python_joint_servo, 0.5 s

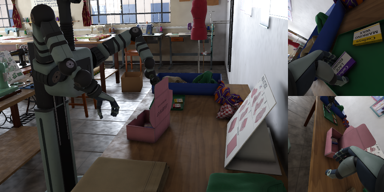R joints 163 19 -26 131 -30 -19 -74, 387 -249 144, 0 -1 -100, 58 82 -1, 40, tips 13 13 105, 18 65 105, 3 65 105, -11 66 102. L joints 130 46 16 117 62 24 37, 420 434 16, 1 0 -100, -39 -92 -1, 59, tips 13 -4 104, 18 -75 105, 3 -76 105, -11 -75 102. Torso joints 652. Base. Camera 965 -1262 577, -35 89 -29, 93 36 -4
right.servo_j([2.836, 0.324, -0.459, 2.287, -0.528, -0.328, -1.300])
right.gripper.move(0.040)
right.move_thumb(0.013, 0.013, 0.105)
right.move_index(0.018, 0.065, 0.105)
right.move_middle(0.003, 0.065, 0.105)
right.move_ring(-0.011, 0.066, 0.102)
left.servo_j([2.270, 0.801, 0.287, 2.041, 1.089, 0.423, 0.640])
left.gripper.move(0.059)
left.move_thumb(0.013, -0.004, 0.104)
left.move_index(0.018, -0.075, 0.105)
left.move_middle(0.003, -0.076, 0.105)
left.move_ring(-0.011, -0.075, 0.102)
torso.move(0.652)
base.move(0.000, 0.000, 0.000)

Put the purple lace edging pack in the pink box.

right.servo_j([2.837, 0.323, -0.458, 2.287, -0.528, -0.329, -1.298])
right.move_middle(0.003, 0.066, 0.105)
right.move_ring(-0.011, 0.067, 0.102)
left.servo_j([2.272, 0.803, 0.285, 2.041, 1.087, 0.420, 0.636])
left.gripper.move(0.033)
left.move_thumb(0.012, -0.010, 0.104)
left.move_index(0.018, -0.068, 0.105)
left.move_middle(0.003, -0.067, 0.105)
left.move_ring(-0.011, -0.065, 0.102)
